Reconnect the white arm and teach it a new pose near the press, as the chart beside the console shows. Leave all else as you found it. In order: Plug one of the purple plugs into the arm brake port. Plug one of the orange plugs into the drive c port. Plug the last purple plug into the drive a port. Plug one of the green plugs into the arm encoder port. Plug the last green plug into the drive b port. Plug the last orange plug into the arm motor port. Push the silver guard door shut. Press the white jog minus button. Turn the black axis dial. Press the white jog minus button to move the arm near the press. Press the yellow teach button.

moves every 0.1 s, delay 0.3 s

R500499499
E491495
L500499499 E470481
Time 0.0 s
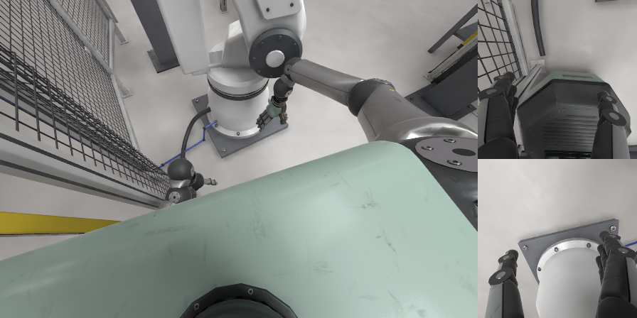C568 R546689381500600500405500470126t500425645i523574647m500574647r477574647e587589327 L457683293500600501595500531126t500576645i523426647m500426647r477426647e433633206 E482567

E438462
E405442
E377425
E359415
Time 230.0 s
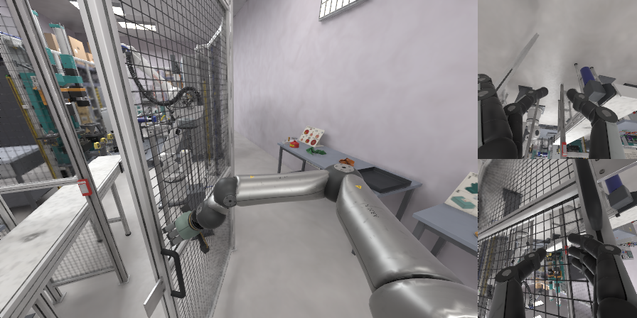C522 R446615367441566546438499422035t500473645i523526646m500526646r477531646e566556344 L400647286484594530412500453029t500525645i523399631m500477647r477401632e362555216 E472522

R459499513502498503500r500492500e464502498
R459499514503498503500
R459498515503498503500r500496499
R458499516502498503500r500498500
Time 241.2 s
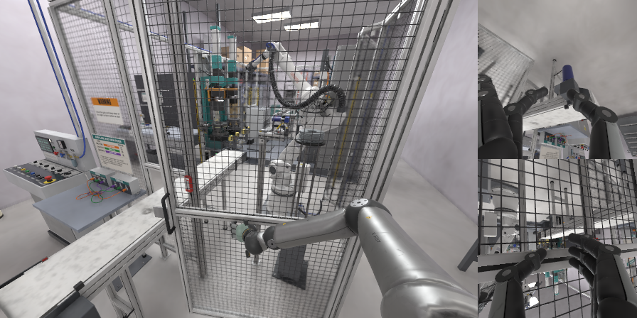C523 R505658417480548586403500478035t500473645i523526646m500526646r477526647e585578337 L399647286484594530412500453029t500525645i523399631m500477647r477401632e362555215 E472522

R504500526502501500500
R503499519502501500500
R504498516
R505499516502500501500t500500499
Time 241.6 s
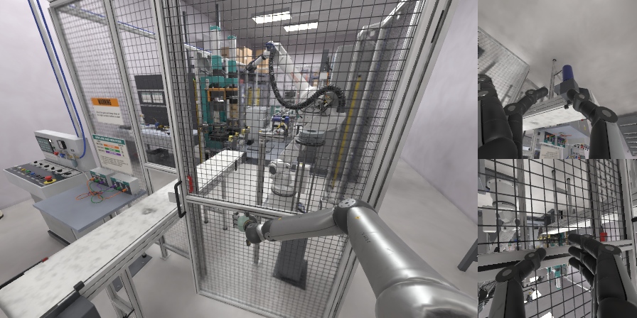C522 R507658433481543588402500479035t500472645i523526646m500526646r477526647e578580339 L399647286484594530412500453029t500525645i523399631m500477647r477401632e362555216 E472522

R505499516
R505500516502501500500
R504499516
R505499516e487504502
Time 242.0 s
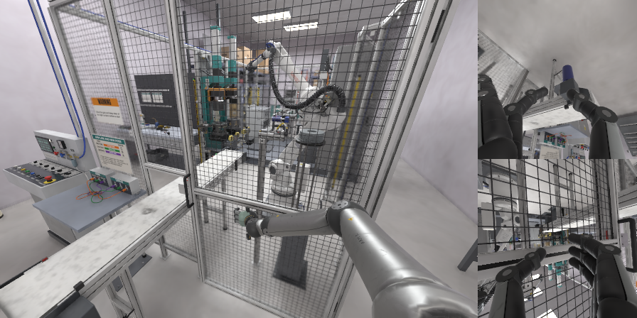C522 R509658441482540590402500480035t500472645i523526646m500526646r477526647e575582340 L400647286484594530412500453029t500525645i523399631m500477647r477401632e362555215 E472522

R504498514501500501500e487503502
R504498511502500500500
R503497499500500499500
R500496485497499499500
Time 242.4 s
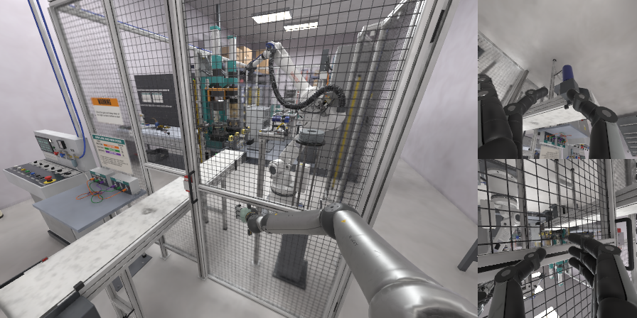C522 R511659449483539590402500481035t500472645i523526646m500526646r477526647e570584340 L399647286484594530412500453029t500525645i523399631m500477647r477401632e362555215 E472522

R499494471495498499500
R499493459493497497500
R499492452491496497500e528481495
R498492449490496497500e526480494
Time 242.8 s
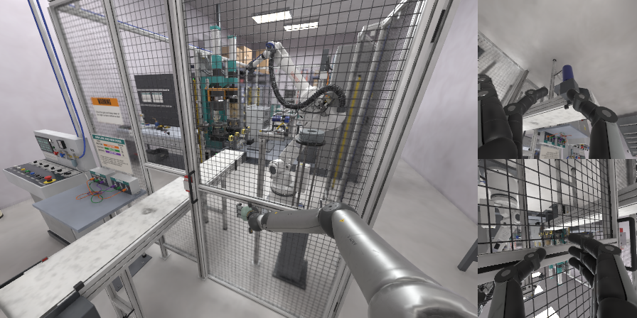C523 R511658449482540590402500480035t500472645i523526646m500526646r477526647e571583340 L400647285484594530412500453029t500525645i523399631m500477647r477401632e362555215 E472522

R497492449490496496500
R497492449490496496500
R497492448489496496500
R497492447489496496500
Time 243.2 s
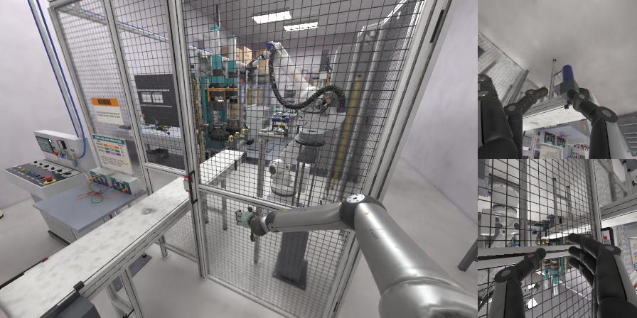C522 R510655430479551583403501475035t500472645i523526646m500526646r477526647e584575338 L399647286484594530412500453029t500525645i523399631m500477647r477401632e362555215 E472522

R498492448490496496500
R498493448489496496500e505490498
R497493449489496496500e500490500
R497492448490497496500e498492502
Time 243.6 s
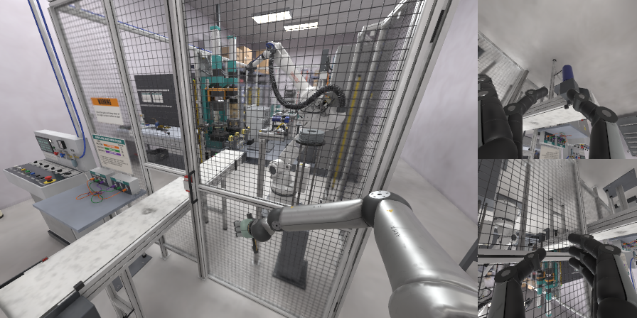C522 R509652408478564573405503469035t500472645i523526646m500526646r477526647e593570335 L399647286484594530412500453029t500525645i523399631m500477647r477401632e362555215 E472522

R497492449490497496500e495492504
R497493448489496496500e492490505
R497493449489496496500
R498493449489496496500
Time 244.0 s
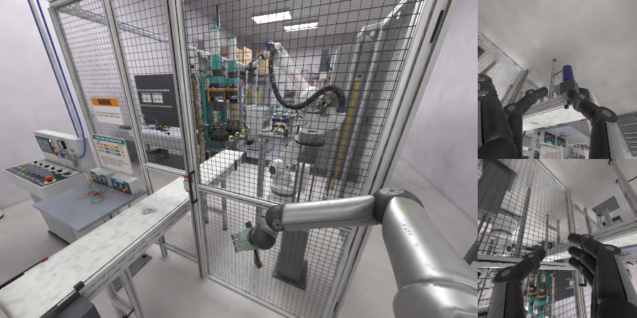C522 R508650385477575562407503463035t500472645i523526646m500526646r477526647e595567333 L399647286484594530412500453029t500525645i523399631m500477647r477401632e362555216 E472522

R498493451490497496500
R498494456491497496500
R498495466493498497500
R498497478495499498500
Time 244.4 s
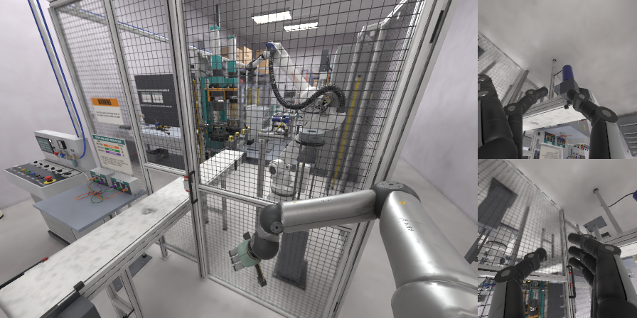C522 R506647363478585548410501456035t500472645i523526646m500526646r477526647e593563335 L399647286484594530412500453029t500525645i523399631m500477647r477401632e362555216 E472522

R499498488
hold
hold
hold
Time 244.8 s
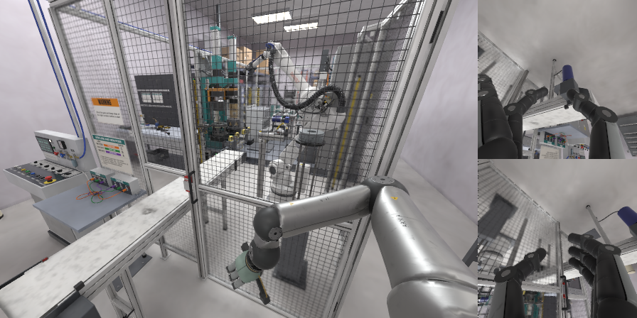C522 R506645348480590538411500453035t500472645i523526646m500526646r477526647e588561337 L399647286484594530412500453029t500525645i523399631m500477647r477401632e362555216 E472522

E509505
E532522
E563544
E587562
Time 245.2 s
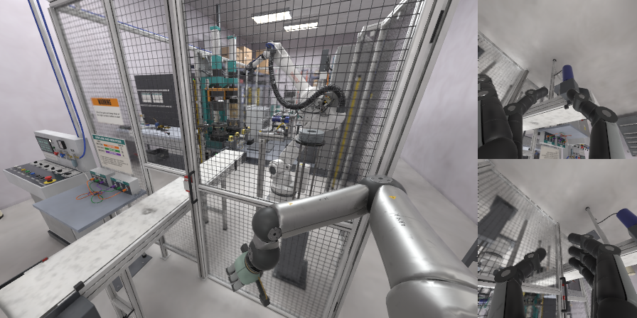C523 R506645347480591538411500454035t500472645i523526646m500526646r477526647e588561338 L400647286484594530412500453029t500525645i523399631m500477647r477401632e362555216 E472522

E594567
E579556
E548535
hold
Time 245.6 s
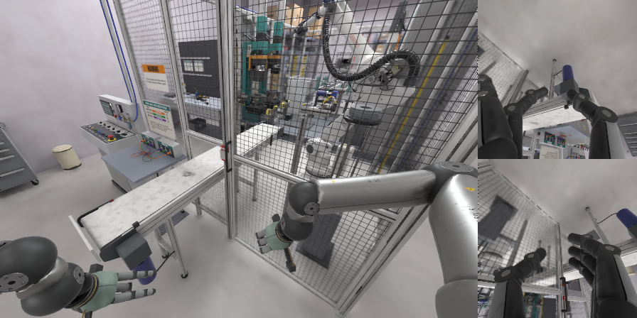C533 R537641343491591542402500479035t500472645i523526646m500526646r477526647e614556312 L419643312493594533402500478029t500525645i523399631m500477647r477401632e364551254 E487533

hold
hold
hold
hold
